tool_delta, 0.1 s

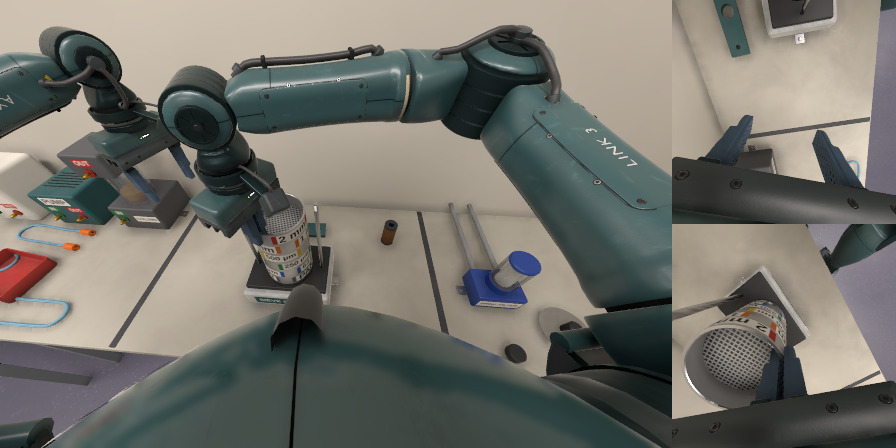R -132 305 231, -1 100 1, -44 1 -90, 3. L -335 294 356, 0 100 -1, -45 -1 -89, 72. Base. Head -7 50. Camera 553, 0 76 64, 100 0 0

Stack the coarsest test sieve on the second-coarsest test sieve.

R500500503500500500521 L500500500 B500500500 E500500
